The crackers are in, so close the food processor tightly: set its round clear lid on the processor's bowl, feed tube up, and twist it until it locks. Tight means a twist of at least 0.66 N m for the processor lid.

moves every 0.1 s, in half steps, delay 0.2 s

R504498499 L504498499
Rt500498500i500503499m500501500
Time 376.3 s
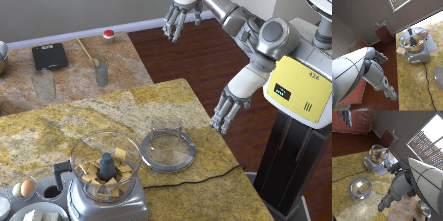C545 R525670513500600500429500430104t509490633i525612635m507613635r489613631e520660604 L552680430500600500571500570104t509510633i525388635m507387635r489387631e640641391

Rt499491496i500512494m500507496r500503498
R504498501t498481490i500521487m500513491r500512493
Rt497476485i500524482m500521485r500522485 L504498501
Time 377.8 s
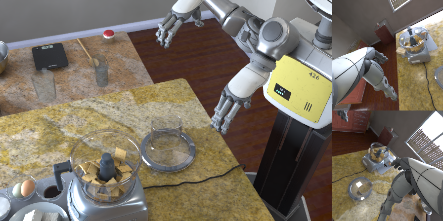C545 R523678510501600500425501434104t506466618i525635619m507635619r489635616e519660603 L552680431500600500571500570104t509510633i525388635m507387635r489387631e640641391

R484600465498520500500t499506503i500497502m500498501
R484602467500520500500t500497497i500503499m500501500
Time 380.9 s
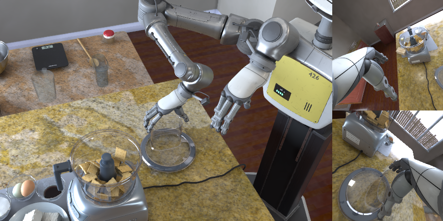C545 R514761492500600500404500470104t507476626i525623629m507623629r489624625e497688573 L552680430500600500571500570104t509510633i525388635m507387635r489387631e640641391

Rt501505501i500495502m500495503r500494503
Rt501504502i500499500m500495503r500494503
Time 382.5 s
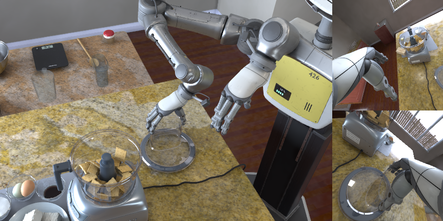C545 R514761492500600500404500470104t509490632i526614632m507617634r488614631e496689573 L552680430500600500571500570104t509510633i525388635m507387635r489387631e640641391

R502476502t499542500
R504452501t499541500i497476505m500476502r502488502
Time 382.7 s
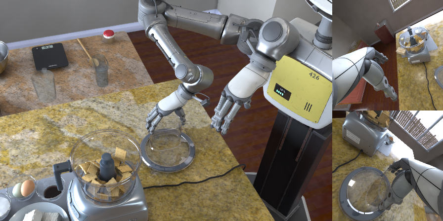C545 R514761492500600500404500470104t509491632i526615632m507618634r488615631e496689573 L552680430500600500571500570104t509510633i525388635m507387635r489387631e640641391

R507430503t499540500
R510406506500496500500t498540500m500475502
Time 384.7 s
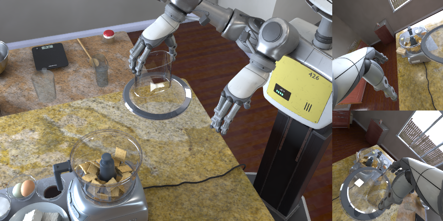C545 R500677474500600501414500449104t509492633i526616632m507619634r489616631e503659567 L552680430500600500571500570104t509510633i525388635m507387635r489387631e640641391

R436506408497492503500t495538500
R434506408498492502500t495537499
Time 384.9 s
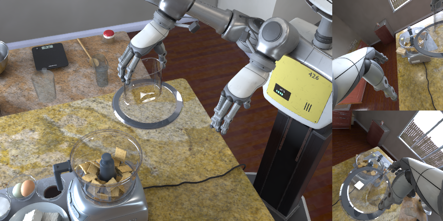C545 R493678465500600501415501447104t509492633i526616632m507619634r489616631e501659559 L552680430500600500571500570104t509510633i525388635m507387635r489387631e640641391

R436508408498492502500t494537499r504485503
R436512408497494503500t494537499m500473502
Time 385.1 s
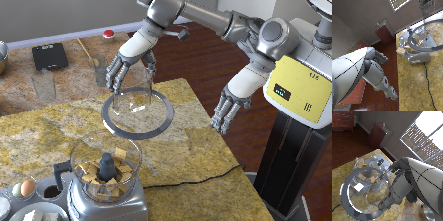C545 R486678455500600501417501444104t509492633i526616632m507619634r489616631e500661551 L552680430500600500571500570104t509510633i525388635m507387635r489387631e640641391

R439514413497494503500t494537499
R446516424t494537499r504484503
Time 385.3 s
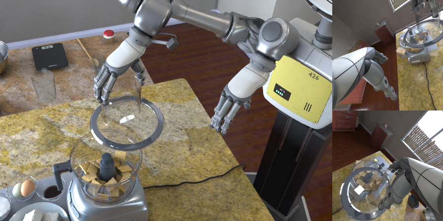C545 R479680445500600501419501442104t509492633i526616632m507619634r489616631e499662542 L552680430500600500571500570104t509510633i525388635m507387635r489387631e640641391

R457516438t494537499
R472514457t494537499
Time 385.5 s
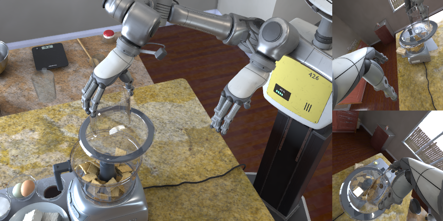C545 R472681437500600501420501440104t509492633i526616632m507619634r489616631e500663534 L552680430500600500571500570104t509510633i525388635m507387635r489387631e640641391

R486510476t494536499
R494504491t493536499
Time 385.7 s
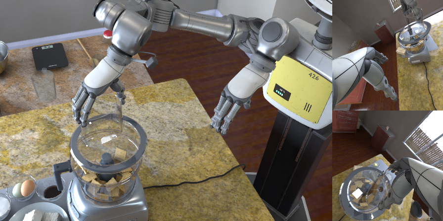C545 R468683430500600501420501440104t509492633i526616632m507619634r489616631e501664527 L552680430500600500571500570104t509510633i525388635m507387635r489387631e640641391

Rt493536499
R504496501498500502500t493536499
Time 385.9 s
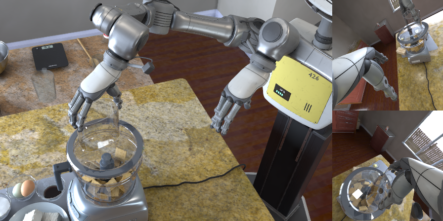C545 R466685428500600500420500440104t509492633i526616632m507619634r489616631e501664525 L552680430500600500571500570104t509510633i525388635m507387635r489387631e640641391

R504496501t493536499
Rt493536499
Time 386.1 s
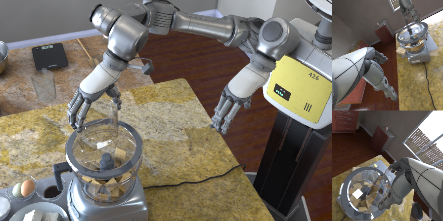C545 R466685428499600500420499440104t509492633i526616632m507619634r489616631e501665524 L552680430500600500571500570104t509510633i525388635m507387635r489387631e640641391

Rt493536499
R506500501498500500500t493536499i495474504r504483503
R507504503t493536499
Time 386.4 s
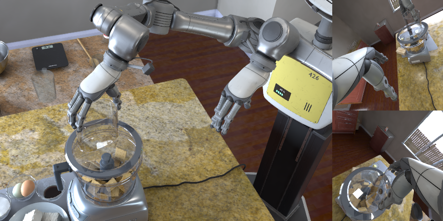C545 R466685428499600500420499440104t509492633i526616632m507619634r489616631e501665524 L552680430500600500571500570104t509510633i525388635m507387635r489387631e640641391

R507508503498500498500t493536499
R507508503498500498500t493536499m500472502
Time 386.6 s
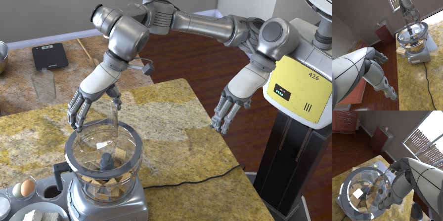C545 R466685428498600500420499440104t509492633i526616632m507619634r489616631e501665525 L552680430500600500571500570104t509510633i525388635m507387635r489387631e640641391

R507508503t493536499
R505506503498500500500t493536499
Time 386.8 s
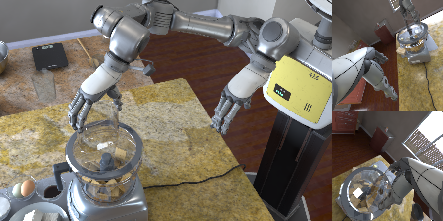C545 R466686428499600499420498440104t509492633i526616632m507619634r489616631e501666525 L552680430500600500571500570104t509510633i525388635m507387635r489387631e640641391

R505506503t493536499
R505506503498500500500t493536499
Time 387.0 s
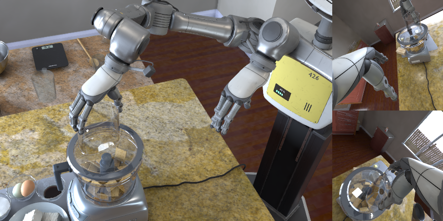C545 R467687428499600498420498440104t509492633i526616632m507619634r489616631e500666526 L552680430500600500571500570104t509510633i525388635m507387635r489387631e640641391

R506508501t494536499
R504508501t494536499
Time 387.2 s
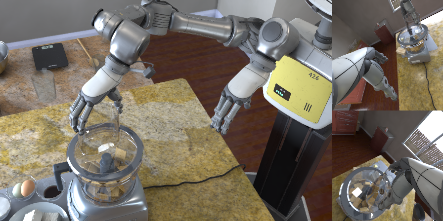C545 R467688429499600498420498440104t509492633i526616632m507619634r489616631e500667527 L552680430500600500571500570104t509510633i525388635m507387635r489387631e640641391

R504508501t494536499r505483503
R504506501t494536499
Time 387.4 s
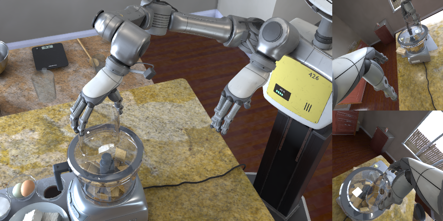C545 R467690429499600497420497440104t509492633i526616632m507619634r489616631e500668528 L552680430500600500571500570104t509510633i525388635m507387635r489387631e640641391

R504506501t494536499
R504506501t494537499
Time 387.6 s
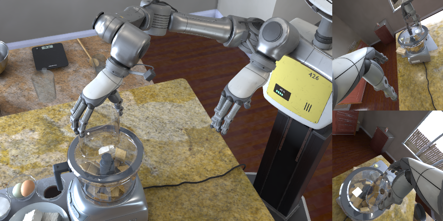C545 R467691429499600497420497440104t509492633i526616632m507619634r489616631e499668528 L552680430500600500571500570104t509510633i525388635m507387635r489387631e640641391

R504508501t494537499m499472502
R504506501t494537500i495476505
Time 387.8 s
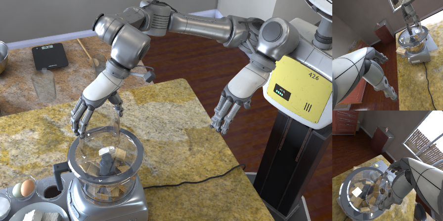C545 R467692429499600497420497440104t509492633i526616632m507619634r489616631e499669528 L552680430500600500571500570104t509510633i525388635m507387635r489387631e640641391

R504508499t494537500
R506512499t494537500
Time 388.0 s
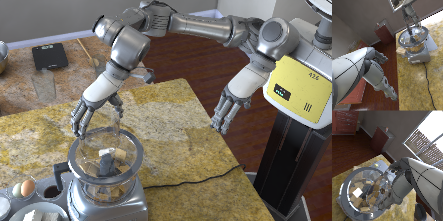C545 R467693429499600497420497440104t509492633i526616632m507619634r489616631e499669528 L552680430500600500571500570104t509510633i525388635m507387635r489387631e640641391

R504496501t494537499r505482503
R506496501t494537499m500472502
